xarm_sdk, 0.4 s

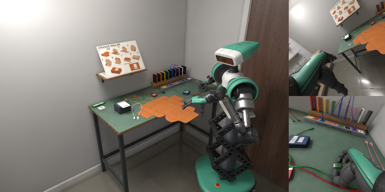R 120 -616 846, 34 23 -91, 57 -82 0, 13, tips 19 27 106, 18 66 107, 6 44 74, -10 40 66, -21 39 59. L 370 342 1128, 24 -13 -96, -84 46 -27, 96, tips 15 12 123, 21 -106 124, 4 -106 125, -13 -107 122, -28 -104 102. Base. Camera 587 1488 1763, 7 -91 -42, -100 -6 -4
right.set_servo_cartesian([120.5, -616.2, 845.7, 179.8, -24.2, 34.8])
right.set_gripper_position(118)
right.move_thumb(18.7, 26.9, 105.9)
right.move_index(17.7, 66.4, 107.2)
right.move_middle(6.3, 43.9, 73.8)
right.move_ring(-9.6, 40.4, 65.9)
right.move_little(-21.0, 39.0, 59.0)
left.set_servo_cartesian([370.3, 342.4, 1128.3, -164.3, -0.2, -118.7])
left.set_gripper_position(850)
left.move_thumb(15.1, 12.0, 123.1)
left.move_index(21.1, -105.7, 124.2)
left.move_middle(4.0, -106.2, 125.3)
left.move_ring(-12.5, -106.9, 121.5)
left.move_little(-28.1, -104.4, 102.2)
base.move(0.0, 0.0, 0.0)

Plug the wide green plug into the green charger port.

right.set_servo_cartesian([113.8, -620.6, 844.4, 179.8, -24.2, 34.8])
right.set_gripper_position(53)
right.move_thumb(17.2, 31.0, 105.9)
right.move_index(17.4, 62.1, 107.0)
right.move_middle(6.3, 43.9, 68.4)
right.move_ring(-9.6, 40.4, 61.6)
right.move_little(-21.0, 39.4, 54.9)
left.set_servo_cartesian([369.8, 341.5, 1128.8, -164.3, -0.2, -118.7])
base.move(-0.1, -0.1, 0.0)
